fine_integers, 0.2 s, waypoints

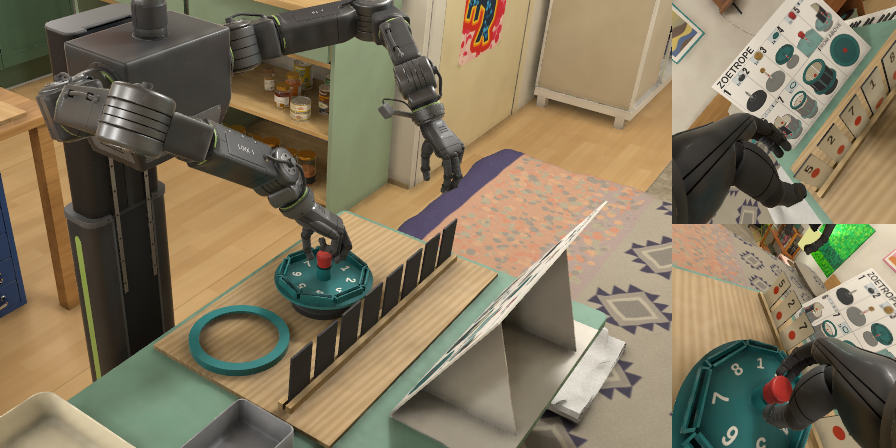R 467 3 111, -2 -2 -100, 77 64 -2, 35, tips 12 16 104, 20 63 105, 5 63 106, -8 34 55, -18 32 49. L 557 241 197, 0 0 -100, -97 26 0, 40, tips 13 -13 105, 20 -65 106, 5 -65 106, -9 -34 55, -18 -33 50. Base. Camera 1185 -995 943, -48 70 -53, 81 59 4
46659,283,11075,-13390,-28356,374,3467,1247,1571,10423,1974,6278,10509,521,6319,10574,-797,3392,5477,-1770,3247,4917,55738,24072,19660,19163,-24880,71,3968,1251,-1308,10451,1959,-6531,10568,545,-6542,10555,-858,-3388,5512,-1821,-3279,5014,0,0,0

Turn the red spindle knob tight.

46806,262,11230,-7601,-30431,-31,3513,1239,1582,10427,1975,6286,10508,522,6325,10570,-799,3352,5420,-1736,3218,4975,55742,24120,19622,19168,-24867,125,3966,1259,-1302,10452,1956,-6535,10566,543,-6547,10551,-867,-3371,5414,-1804,-3360,4980,87,78,8
